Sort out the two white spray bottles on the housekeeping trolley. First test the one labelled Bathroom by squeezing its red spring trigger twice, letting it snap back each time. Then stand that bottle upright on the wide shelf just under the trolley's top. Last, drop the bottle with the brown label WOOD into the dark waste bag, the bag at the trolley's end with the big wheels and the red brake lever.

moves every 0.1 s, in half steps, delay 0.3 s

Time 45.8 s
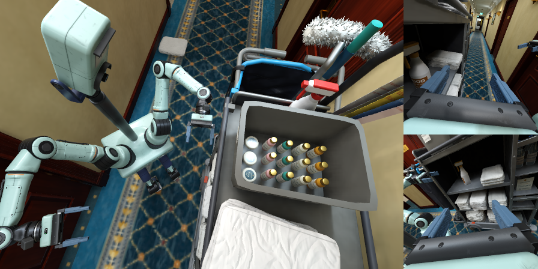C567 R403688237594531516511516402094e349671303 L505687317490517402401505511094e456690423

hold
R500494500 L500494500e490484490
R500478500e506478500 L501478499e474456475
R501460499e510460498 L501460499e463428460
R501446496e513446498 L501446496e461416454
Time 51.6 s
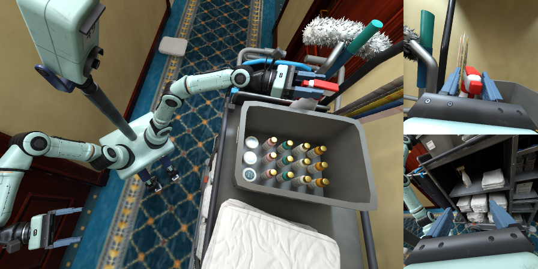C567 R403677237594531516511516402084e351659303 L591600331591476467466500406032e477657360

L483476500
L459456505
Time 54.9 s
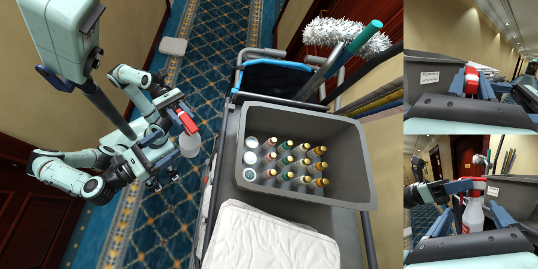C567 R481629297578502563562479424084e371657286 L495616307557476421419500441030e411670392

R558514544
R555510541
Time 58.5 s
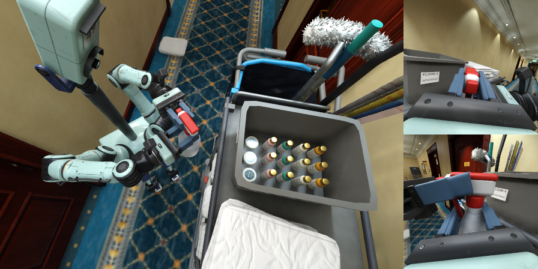C567 R498632310578502563562481424051e383658282 L495616307557476422419499441030e411670392

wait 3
R499498501503500500533
hold
hold
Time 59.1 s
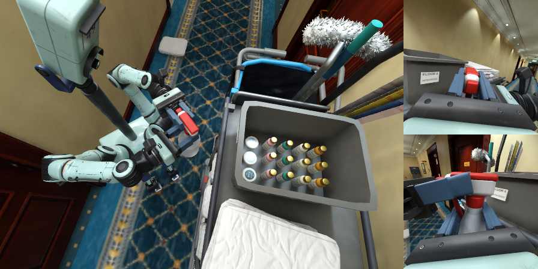C567 R498632310578502563562480424051e383658282 L495616307557476422419499441030e411670392

hold
R494500495499500501500
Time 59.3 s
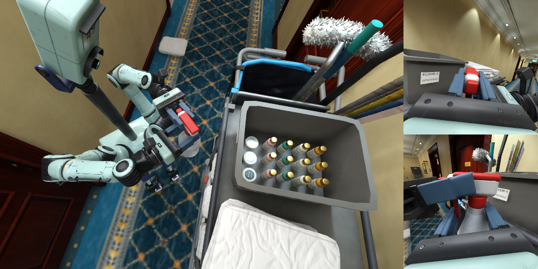C567 R497632310578502563562481424075e383658282 L495616307558476422419499441030e411670392

R483498486
R462496470497498503500
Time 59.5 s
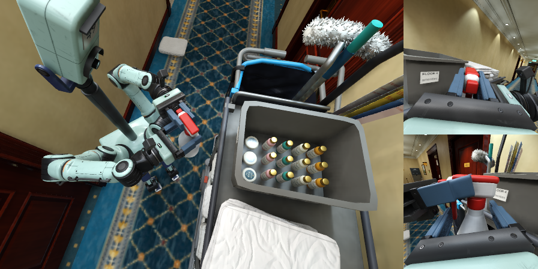C567 R497632310578502563562481424084e383658282 L495617307557476422419499441030e412670392

R441494452499498504500
R422494437500500508500 L498506493
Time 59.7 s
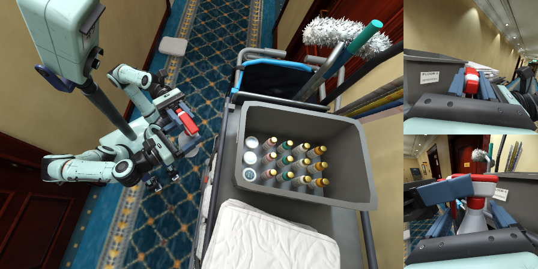C567 R497632309578502563562481424084e383658282 L495616307557476422419499441030e411670392

R409496430500504514500 L499524480
R405500426502512521500 L503550459499498499500
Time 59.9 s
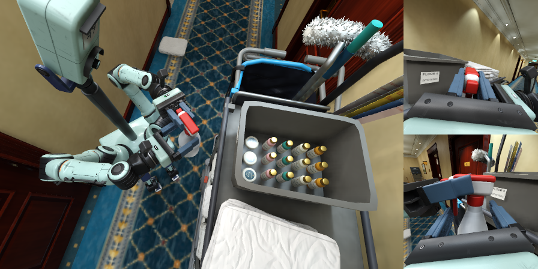C567 R494631307578503563562481424084e381658283 L495616307557476422419499441030e411670392

R404504423505518527500 L505576439499496499500
R417506433505520527500 L508596425500494500500
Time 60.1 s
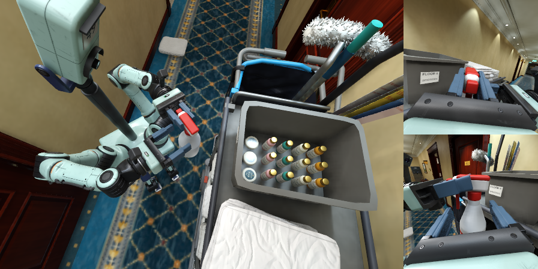C567 R487631301578505563563483424084e377658283 L495617306557476422419499441030e412670393

R439506448505516521500 L508606419500494500500
R464504468503510514500 L508610416500494500500e619466514
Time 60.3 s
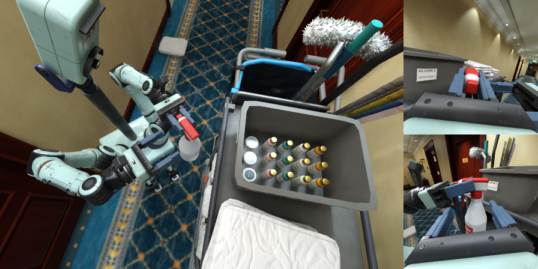C567 R479631295579509560561487422084e372657286 L495621303558475422420500440030e413670395

R484502485502506507500 L507614411499494499500
L509618409499494499500
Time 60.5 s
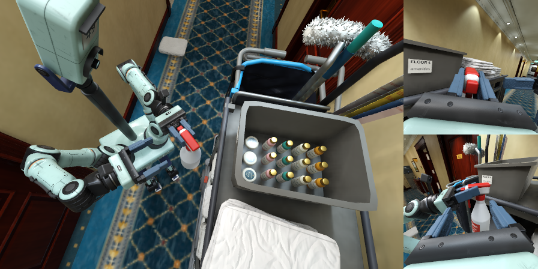C567 R471631289582515555557493418084e367657288 L496630296559475423421500439030e420669400

L510622408499492499500
L522624419500486500500e585450390
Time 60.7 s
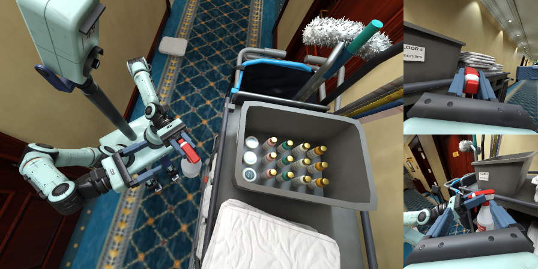C567 R469632286583517553555496416084e364657290 L497640289560475424422500438030e432667403

L538624434500478500500
L561614467500468500500
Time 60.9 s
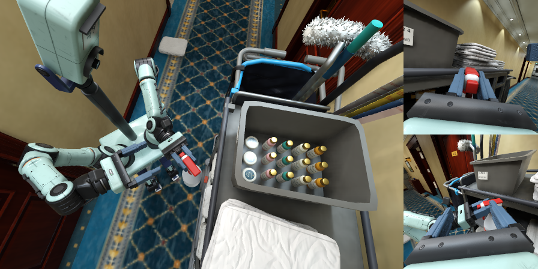C567 R468632286583518552554497416084e364657290 L498650281561474426423500436030e441662399

L584600505499458499500
L599576541499452499500
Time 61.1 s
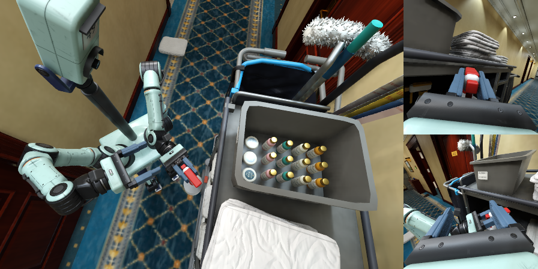C567 R468632286583518552554497416084e364657290 L499661273564473428426500433030e450658390

L604554568499448499500
L601532582500448500500
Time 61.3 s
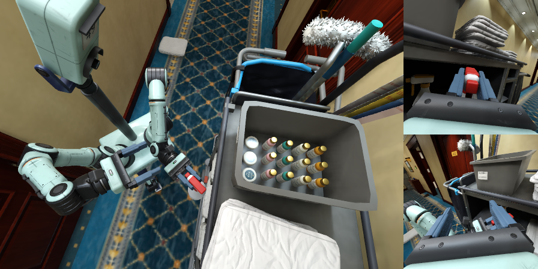C567 R468632286583518552554497416084e364657290 L505671270571473435432500426030e458655379

L599520591500450500500
L596514593500452500500
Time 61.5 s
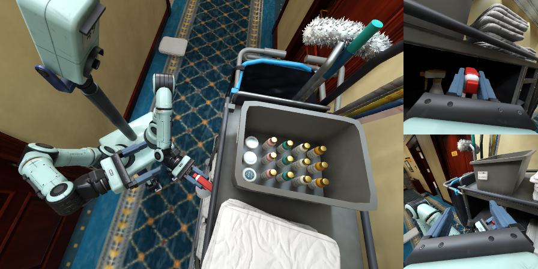C567 R468632286583518552554497416084e364657290 L513678274579473446444501417030e466654371

L593512594497454500500
L590512594497454500500
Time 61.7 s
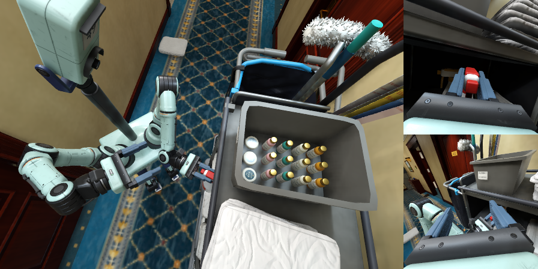C567 R468632286583518552554496416084e364657290 L522681281587473458457501410030e469655368

L590512594499452499500
L589514592500454500500
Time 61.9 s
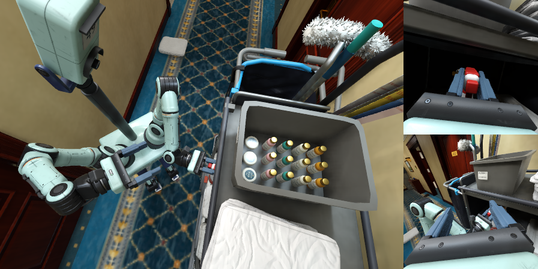C567 R468632286583518552554496416084e364657290 L530682289592473471470501405030e470655368

L583516587500456500500
L566520570500466500500
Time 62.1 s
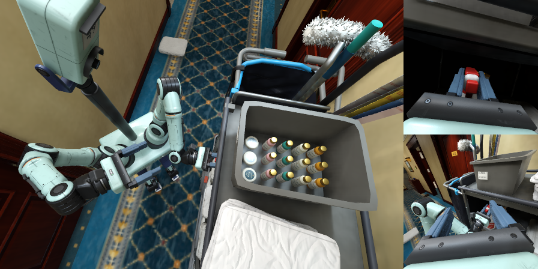C567 R468632286583518552554496416084e364657290 L538683298595473484483500401030e471655367

L542524543499478499500
L520522519
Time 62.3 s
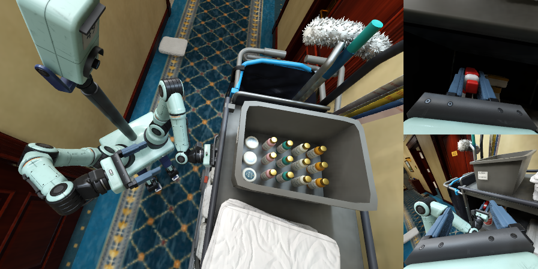C567 R468632286583518552554496416084e364657290 L546685305596473497497500400030e474656366

L509516505
L504508501500500500500
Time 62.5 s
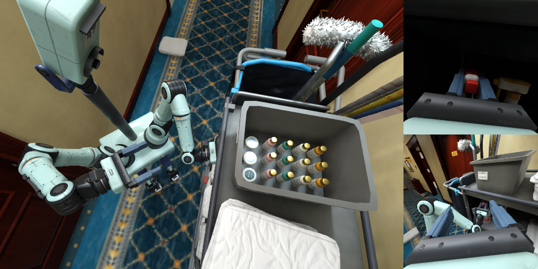C567 R468632286583518552554496416084e364657290 L551687312596473507508501400030e477657365

hold
hold
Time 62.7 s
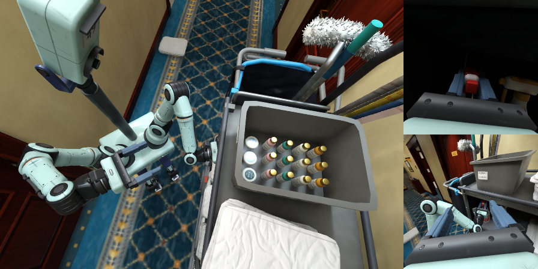C567 R468632286583518552554496416084e364657290 L553689313596473510510500401030e480658363

hold
L500504500501500501540
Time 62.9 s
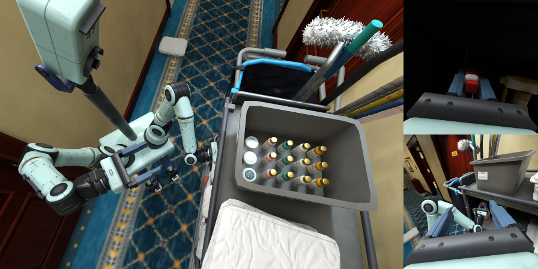C567 R468632286583518552554496416084e364657290 L553689313596473510510500401030e480658363

L500504500501500501540
L500504500501500501540
L500500500500500500523
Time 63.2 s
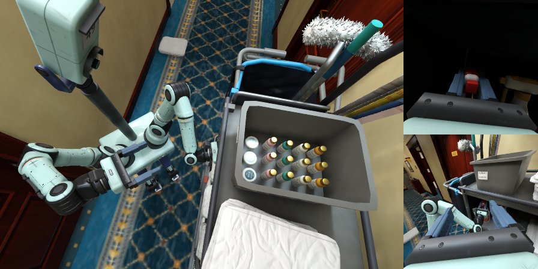C567 R468632286583518552554496416084e364657290 L553689313596473510510500400030e480658363

hold
hold
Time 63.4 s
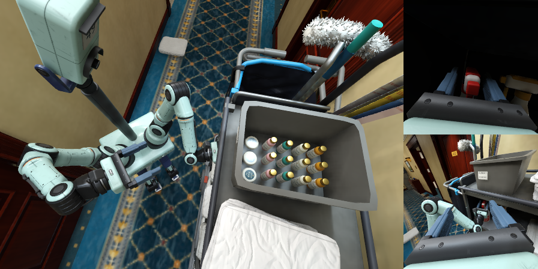C567 R468632286583518552554496416084e364657290 L553690313596473510510500401071e480658363

L497500500
L483500498
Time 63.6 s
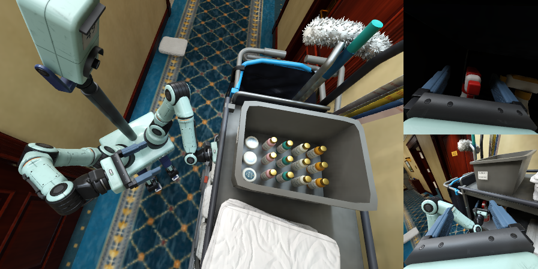C567 R468632286583518552554496416084e364657290 L553690313596474510510500401094e480658363

L462502494
L429508485500502503500
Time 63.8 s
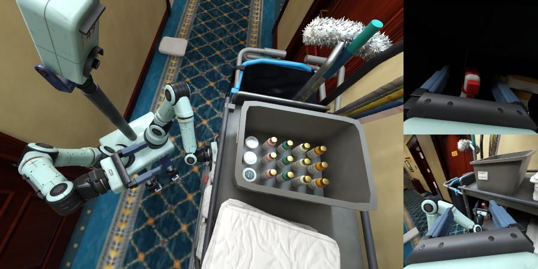C567 R468632286583518552554496416084e364657290 L553690313596473510510500401094e480658363

L406520469499506510500
L409548436499514527500
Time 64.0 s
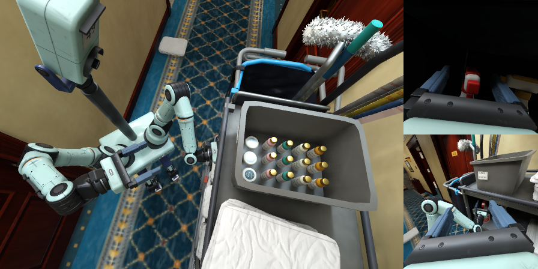C567 R468632286583518552554496416084e364657290 L553690313596473510510500401094e480658363

L428578404500522541500
L451602385501524551500
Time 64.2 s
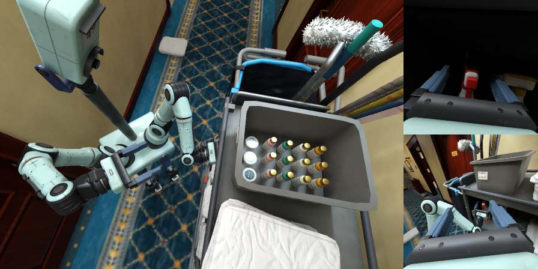C567 R468632286583518552554496416084e364657290 L548690312596474509510500400094e480658363

L464610384502524554500e573540440
L473604395503518549500e572546439
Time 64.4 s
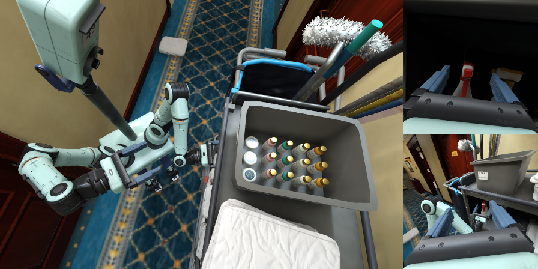C567 R468632286583518552554496416084e364657290 L539693308597479507507500400094e480658362

L479592411503512544500
L485570434504508534500
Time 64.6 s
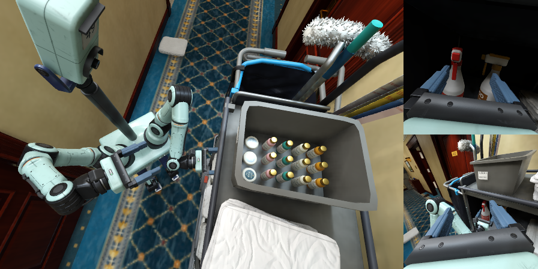C567 R468632286583518552554496416084e364657290 L534701299600493499499501400094e485660358

L490548455502506524500
L494526478
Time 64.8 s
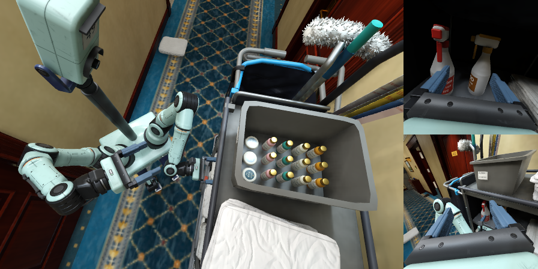C567 R468632286583518552554496416084e364657290 L532710289599508493493501400094e492664352

hold
hold
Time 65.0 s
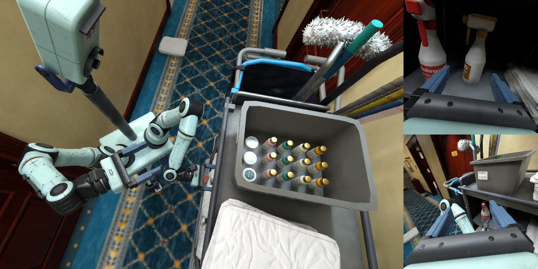C567 R468632286583518552554496416084e364657290 L530717282598520491491501400094e496668348

hold
L516504498
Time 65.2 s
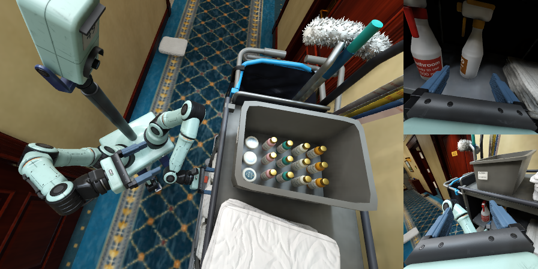C567 R468632286583518552554496416084e364657290 L530720280596525490490501401094e498669346

L534510496500500503500
L565518492500498506500
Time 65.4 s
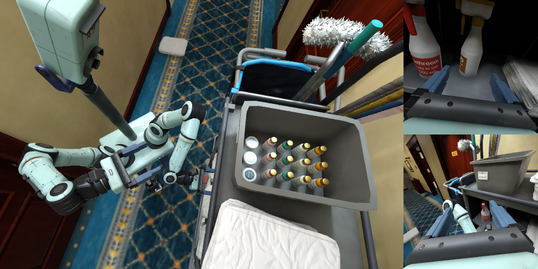C567 R468632286583518552554496416084e364657290 L530721279596525490489501401094e498669346

L589524490500498506500
L600526490500498506500
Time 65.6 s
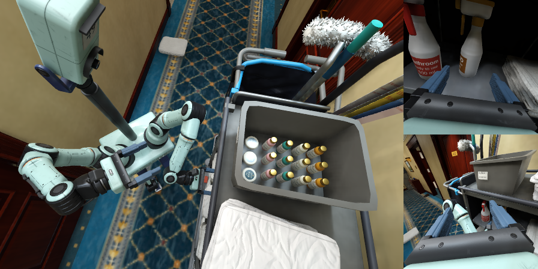C567 R468632286583518552554496416084e364657290 L531721279596525490489501401094e498669346

L600524490
L590516492500500503500
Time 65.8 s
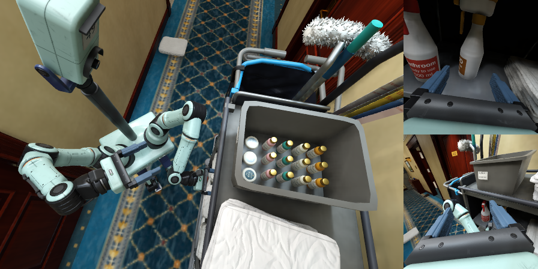C567 R468632286583518552554496416084e364657290 L536723279596527490490501401094e499670347

L582512492
L571506492
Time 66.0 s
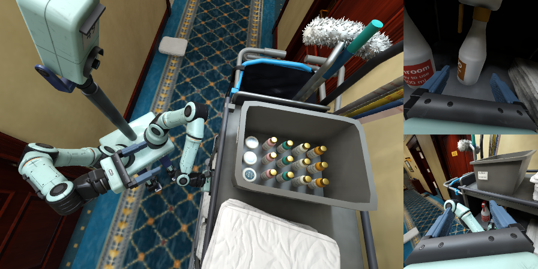C567 R468632286583518552554496416084e364657290 L545725278595528491490500400094e501671347

L561504494
L545502493
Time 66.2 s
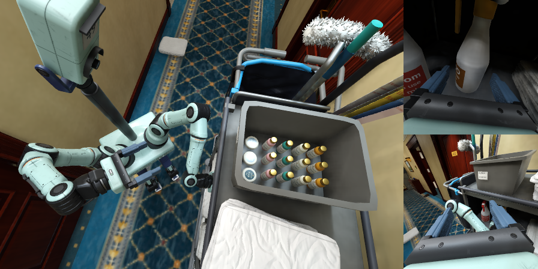C567 R468632286583518552554496416084e364657290 L555727277595529491491500400094e504673348

L531502496
hold
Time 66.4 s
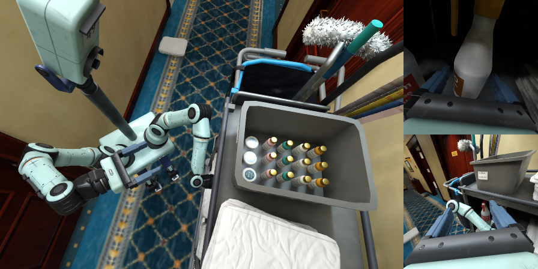C567 R468632286583518552554496416084e364657290 L559727277595529491491500400094e504674348

hold
hold
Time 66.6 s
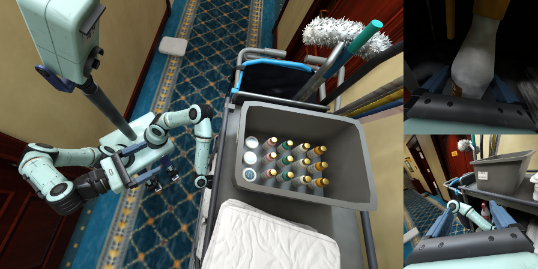C567 R468632286583518552554496416084e364657290 L563727276595529491490500400094e506675348

L500500500
hold
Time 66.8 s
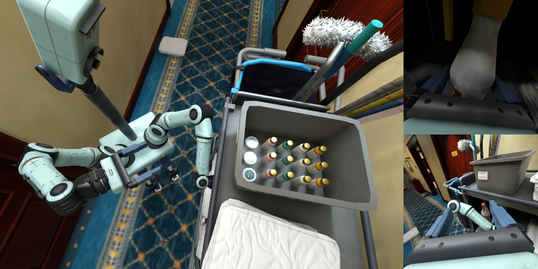C567 R468632286583518552554496416084e364657290 L564727276595529491490500400094e506675348

L500500500499500501493
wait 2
L500500500500500500493
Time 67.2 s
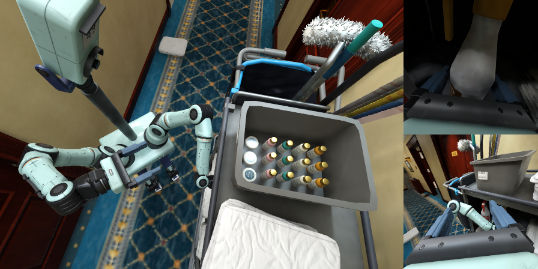C567 R468632286583518552554496416084e364657290 L564727276595529491490500400094e506675348

hold
L500500500500500500493
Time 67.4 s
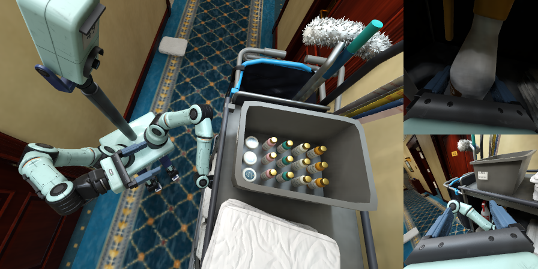C567 R468632286583518552554496416084e364657290 L564727276595530491490500400087e506675348

hold
hold
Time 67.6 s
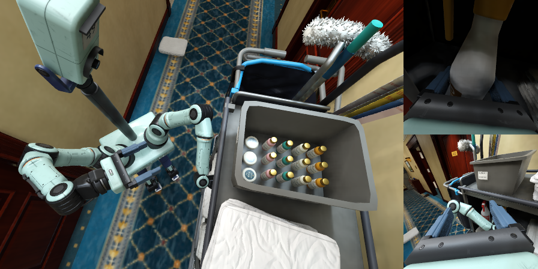C567 R468632286583518552554496416084e364657290 L564727276595530491490500400081e506675348

L500498500500500500504
L497488500
L490472502
L468450508
L442436517
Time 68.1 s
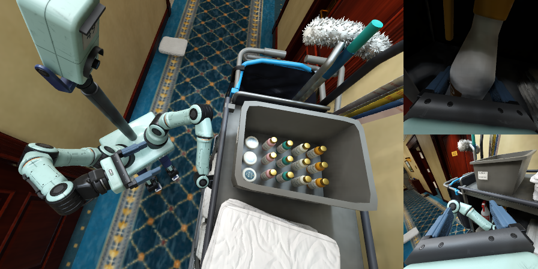C567 R468632286583518552554496416084e364657290 L564727276595530491490500400081e506675348

L405446534500500500500
L375466547
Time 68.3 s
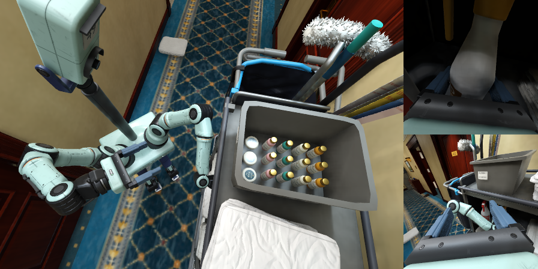C567 R469632286583518552554496416084e364657290 L564726276595530491490500400081e505675348

L357484561
L352488569
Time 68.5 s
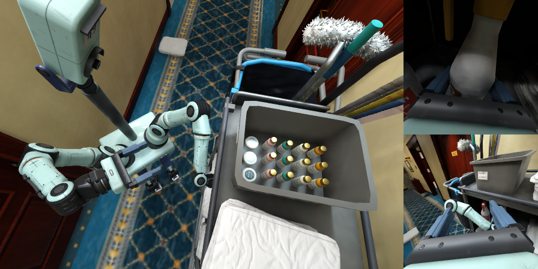C567 R469632286583518552554496416084e364657290 L560721277595530491490500400081e502671350

L361476580500496500500
L372458591501494499500
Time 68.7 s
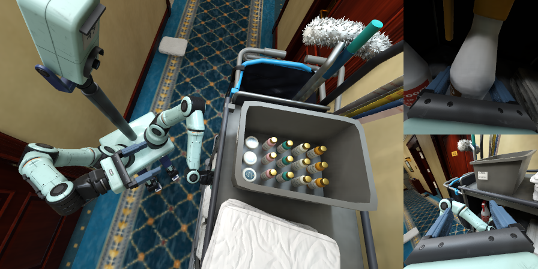C567 R468632286583518552554496416084e364657290 L551718281595530491490500400081e495666353

L398434605501490499500
L424414613500490500500
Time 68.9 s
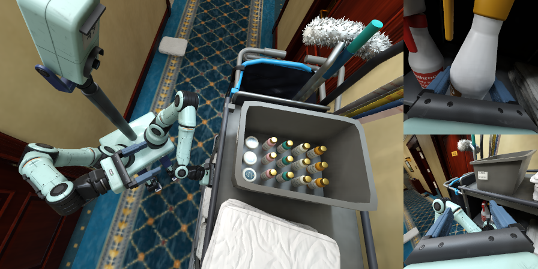C567 R468632286583518552554496416084e364657290 L538717286595530490490500401081e488662356

L454396619500488500500
L474384618500486500500
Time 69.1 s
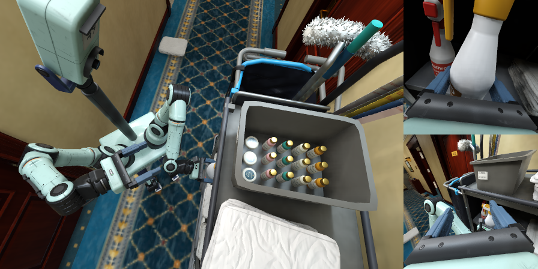C567 R468632286583518552554496416084e364657290 L526714293595530491491500400081e479657362

L488378618499486499500
L493376615499486499500
